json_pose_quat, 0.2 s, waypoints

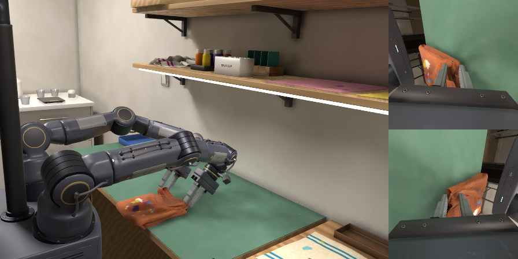R 526 -87 43, -68 7 -73, -74 -6 67, 25. L 525 84 43, -68 -6 -73, 74 -7 -67, 25. Base. Camera -178 -1040 615, 58 78 -24, 81 -59 4
{"right": {"position": [0.526, -0.087, 0.043], "rotation": [0.225, 0.670, -0.646, -0.287], "gripper": 0.025}, "left": {"position": [0.525, 0.084, 0.043], "rotation": [0.227, -0.672, -0.645, 0.286], "gripper": 0.025}, "base": [0.000, 0.000, 0.000]}

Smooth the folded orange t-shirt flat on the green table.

{"right": {"position": [0.529, -0.087, 0.049], "rotation": [0.212, 0.673, -0.655, -0.272], "gripper": 0.027}, "left": {"position": [0.528, 0.084, 0.048], "rotation": [0.214, -0.676, -0.651, 0.272]}}
